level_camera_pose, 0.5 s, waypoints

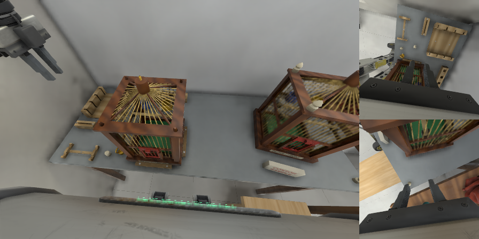R 696 332 153, -11 99 10, 30 -7 95, 48. L -374 209 316, 0 100 0, 9 0 100, 24. Base. Head 4 55. Camera 550, 0 82 58, 100 0 0
R674583288489599510530493595048 L407552329500600500509500600024 B500500500 E500500

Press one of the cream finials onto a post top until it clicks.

R681623269500600500509500600048
